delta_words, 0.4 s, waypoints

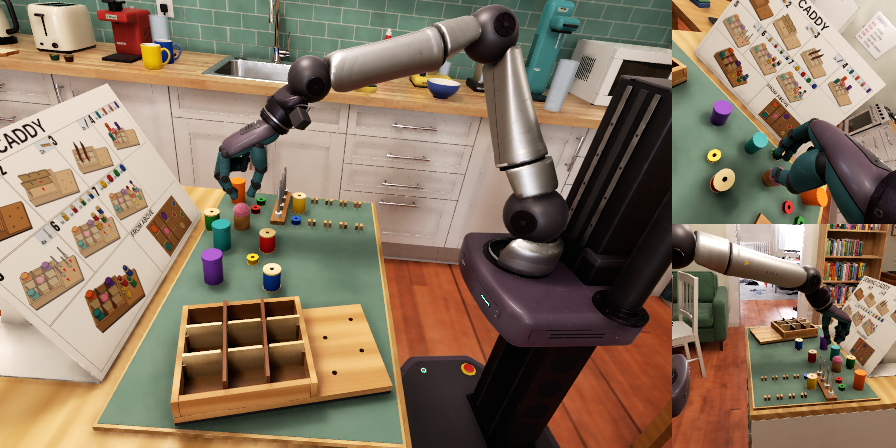R -143 350 668, -2 100 0, -98 -2 -22, 15, tips 15 32 125, 24 62 126, 7 62 126, -10 40 66, -22 39 59. Base. Camera 1310, 5 52 85, 100 -10 0

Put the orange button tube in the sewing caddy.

R left 40 down 15 away 138 tipright 1 open 1t500500500i500500501m500500500r500500499l500500500 B500500500
